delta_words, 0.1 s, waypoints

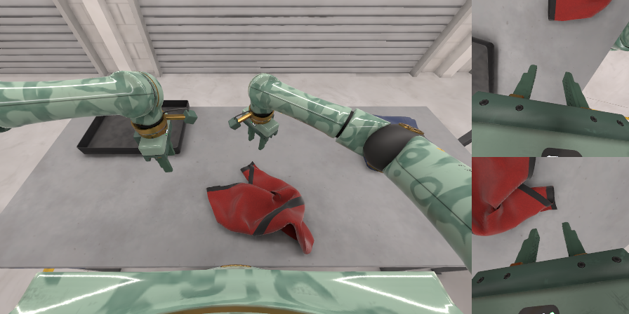R 70 481 410, 0 100 6, -64 -5 77, 40. L -183 416 289, -1 100 -1, 9 -1 -100, 45. Base. Head 0 54. Camera 1458, 0 81 58, 100 0 0

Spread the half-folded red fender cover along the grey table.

R down 37 tipaway 1 L down 37 tipaway 0 B500500500 E501500
